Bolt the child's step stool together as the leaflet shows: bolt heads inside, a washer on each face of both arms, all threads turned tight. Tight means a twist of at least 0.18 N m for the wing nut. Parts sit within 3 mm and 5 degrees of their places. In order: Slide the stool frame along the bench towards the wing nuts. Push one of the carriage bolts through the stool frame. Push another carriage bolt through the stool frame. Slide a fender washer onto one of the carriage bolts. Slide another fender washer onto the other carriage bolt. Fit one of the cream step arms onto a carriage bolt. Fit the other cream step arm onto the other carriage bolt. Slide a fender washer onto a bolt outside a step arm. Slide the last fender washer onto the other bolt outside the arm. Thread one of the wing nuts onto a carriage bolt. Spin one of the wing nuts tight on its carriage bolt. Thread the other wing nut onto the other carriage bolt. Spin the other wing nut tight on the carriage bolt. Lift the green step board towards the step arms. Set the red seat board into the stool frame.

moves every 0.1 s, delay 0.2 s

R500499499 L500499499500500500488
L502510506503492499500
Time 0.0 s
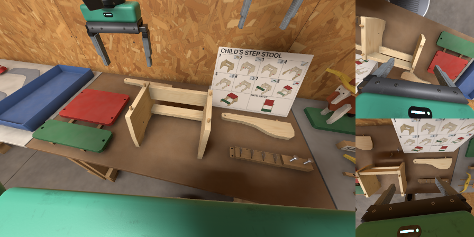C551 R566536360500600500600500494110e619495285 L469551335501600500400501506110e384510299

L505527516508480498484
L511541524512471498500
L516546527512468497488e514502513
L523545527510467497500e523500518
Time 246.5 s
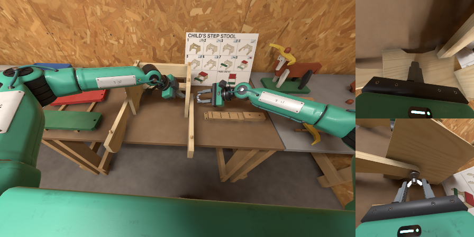C551 R531621380418546535506446584039e640579295 L510620381563574524506465594000e395563323

R495499500
R495499500
R496499499
hold
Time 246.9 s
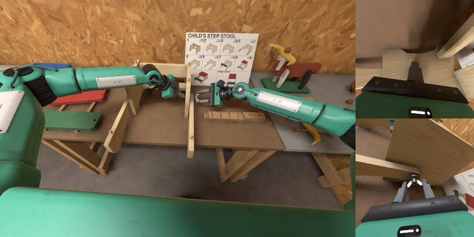C551 R529621380418546535506447584039e639579296 L510620381563574524506465594000e395563323

hold
hold
hold
hold
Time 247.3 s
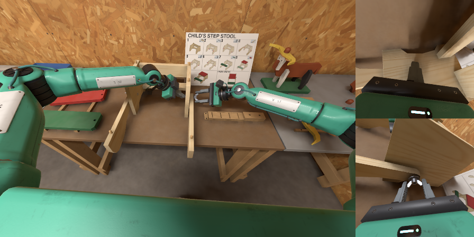C551 R529621380418546535506446584039e639579296 L510620381563574524506465594000e395563323

hold
R497499499
R496499499
L501499499
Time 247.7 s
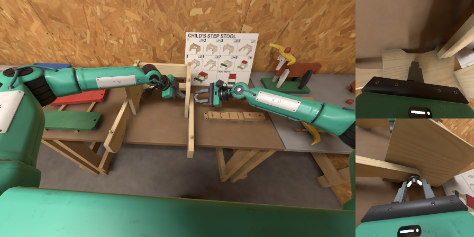C551 R529621380419546535506446584039e638579296 L510620381563574524506465594000e395563323

hold
hold
hold
hold
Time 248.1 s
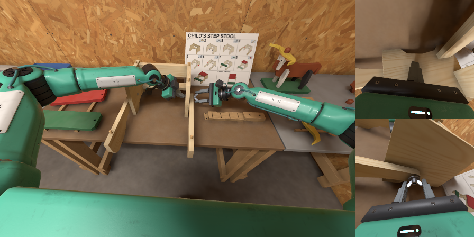C551 R528621380419546535506447584039e638579296 L510620381563574524506465594000e395563323

hold
hold
hold
R498499499498500501500
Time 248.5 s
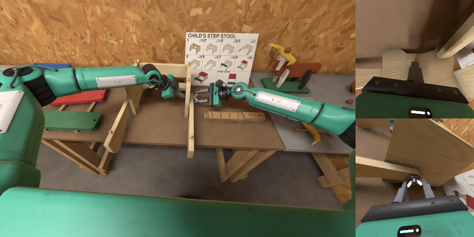C551 R528621380419546535506447584039e638579296 L510620381563574524506465594000e395563323

R498499498488500501500
R498499498476499502500
R497499497469499502500
R497500497468500502500
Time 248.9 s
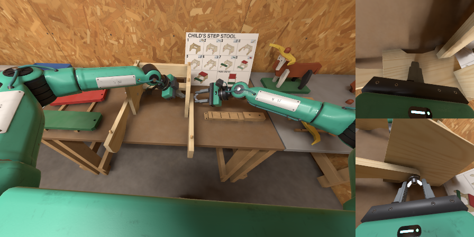C551 R528621380418549530507456590039e637577298 L510620381563574524506465594000e395563324

R497500497469500502500
R497499497468500503500
R497499497468500502500
R497499497468500502500
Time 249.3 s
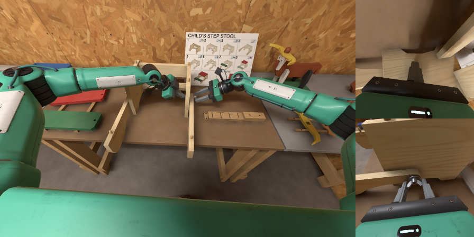C551 R528621379416555506507501600039e630576304 L510620381563574524506465594000e395563323

R497499497468500502500
R497499497468500502500
R498498497468500502500
R498498497468501502500
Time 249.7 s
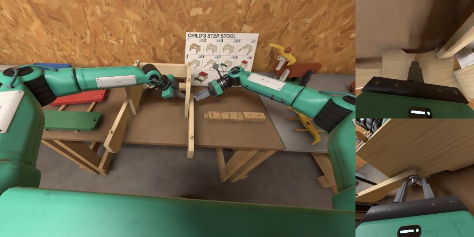C551 R528621378415549481507545589039e621576311 L510620381563574524506465594000e395563323

R498498497468501502500
R498498498468500503500
R498498498468500503500
R498498498470501502500
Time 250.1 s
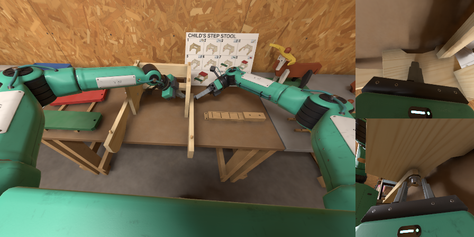C551 R528620378414531460505583556039e611580316 L510620381563574524506465594000e396563323

R498499498481501501500
hold
R501500499
R503500499
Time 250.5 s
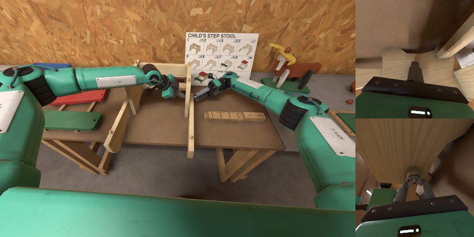C551 R528620378413517454503595530039e605585318 L510620381563574524506465594000e396563323

hold
hold
hold
hold
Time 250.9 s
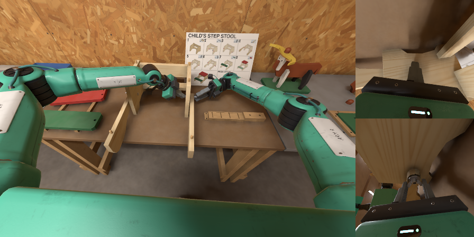C551 R529620378413517454502595530039e605585318 L510620381564574524506465594000e396563323

hold
R501500499
R500500499500500499516
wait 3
R500498498
hold
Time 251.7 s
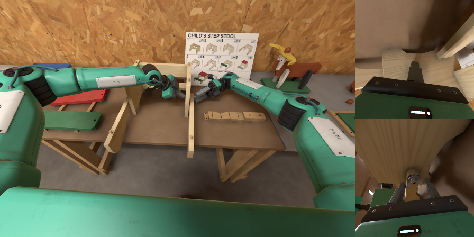C551 R529620378413517454503595530055e605585318 L510620381563574524506465594000e396563323

hold
R500499499
hold
R502499498 L499498499500501501510
R513499498 L489491498503504504507
R524499497502499500494 L478483498506508508513
